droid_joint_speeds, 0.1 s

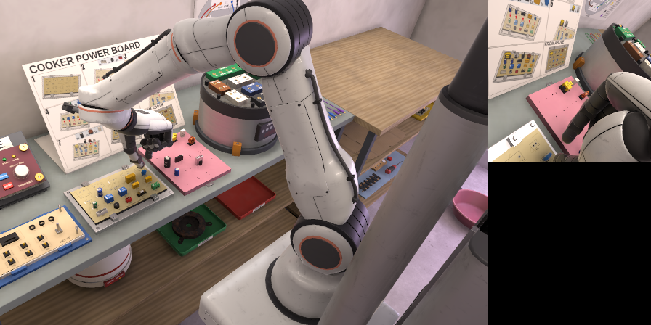R joints -19 25 108 -68 70 97, 604 33 68, -4 -8 -100, 39 -92 6, 6, tips 21 47 176, 22 86 178, 9 61 105, -14 57 93, -31 56 84. Torso joints 471. Base. Camera -111 488 780, 49 -60 -64, -69 -71 15

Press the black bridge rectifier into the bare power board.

[0.35, -0.38, 0.58, -0.39, -1.10, -0.35, 0.97, 0.000, 0.000, 0.000, 0.000, 0.000, 0.000, 0.000, 0.000, 0.000, -0.010, 0.001, 0.010, 0.000, 0.000, 0.000, 0.000, 0.000, 0.000, 0.00]
